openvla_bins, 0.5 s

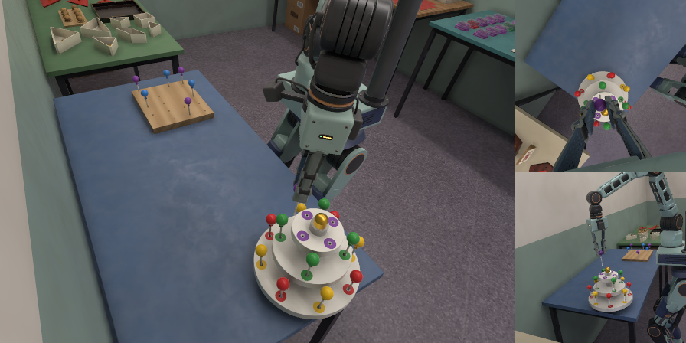R 80 25 561, -11 69 72, 12 -71 70, 24. Base. Camera 701, 7 -71 -70

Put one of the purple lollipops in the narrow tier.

141 147 124 128 128 128 38 128 128 128
